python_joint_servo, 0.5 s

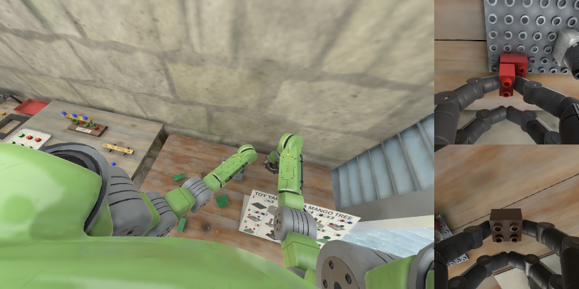R joints 0 -16 63 49 141 117 -105, 489 -197 135, 0 0 -100, -40 -92 0, 25, tips 18 -20 146, 18 21 146, -18 6 141, -18 -4 140. L joints -33 4 32 46 8 -76 -33, 544 -37 55, 37 1 -93, 1 100 1, 9, tips 18 12 145, 18 -13 145, -18 -5 143, -18 5 143. Torso joints 781. Base. Camera 100 17 894, 51 14 -85, 25 -97 0
right.servo_j([-0.002, -0.285, 1.092, 0.853, 2.463, 2.037, -1.840])
right.gripper.move(0.025)
right.move_thumb(0.018, -0.020, 0.146)
right.move_index(0.018, 0.021, 0.146)
right.move_middle(-0.018, 0.006, 0.141)
right.move_ring(-0.018, -0.004, 0.140)
left.servo_j([-0.569, 0.071, 0.563, 0.802, 0.144, -1.326, -0.579])
left.gripper.move(0.009)
left.move_thumb(0.018, 0.012, 0.145)
left.move_index(0.018, -0.013, 0.145)
left.move_middle(-0.018, -0.005, 0.143)
left.move_ring(-0.018, 0.005, 0.143)
torso.move(0.781)
base.move(0.000, 0.000, 0.000)

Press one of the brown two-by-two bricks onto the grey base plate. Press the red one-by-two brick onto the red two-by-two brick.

right.servo_j([-0.002, -0.280, 1.090, 0.849, 2.463, 2.037, -1.839])
right.gripper.move(0.010)
right.move_thumb(0.018, 0.008, 0.133)
right.move_index(0.018, -0.018, 0.126)
right.move_middle(-0.018, -0.014, 0.128)
right.move_ring(-0.018, 0.015, 0.129)
left.servo_j([-0.567, 0.086, 0.541, 0.784, 0.133, -1.298, -0.585])
left.gripper.move(0.000)
left.move_thumb(0.018, -0.007, 0.135)
left.move_index(0.018, 0.015, 0.129)
left.move_middle(-0.018, 0.017, 0.130)
left.move_ring(-0.018, -0.017, 0.130)
